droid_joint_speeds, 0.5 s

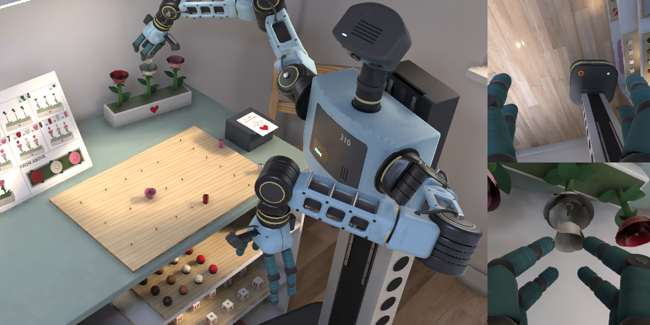R joints 41 117 -64 72 -77 51 115, 266 -816 1025, 22 -45 -86, 89 47 -1, 27, tips 19 -21 131, 19 22 131, -19 18 131, -19 -19 130. L joints 125 53 -106 103 -67 98 -42, 447 233 1110, 0 0 -100, 0 -100 0, 112, tips 19 66 131, 19 -66 131, -19 -66 131, -19 66 131. Torso joints 689. Base. Camera 960 917 2012, -43 -67 -61, -87 49 8

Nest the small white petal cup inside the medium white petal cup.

[0.01, -0.02, -0.07, -0.01, 0.02, -0.05, 0.00, 0.89, 0.000, 0.000, 0.000, 0.000, 0.000, 0.000, 0.000, 0.000, 0.000, 0.000, 0.000, 0.000, 0.00, 0.00, 0.00, 0.00, 0.00, 0.00, 0.00, 0.00, 0.000, 0.000, 0.000, 0.000, 0.000, 0.000, 0.000, 0.000, 0.000, 0.000, 0.000, 0.000, 0.000, 0.000, 0.000, 0.000]
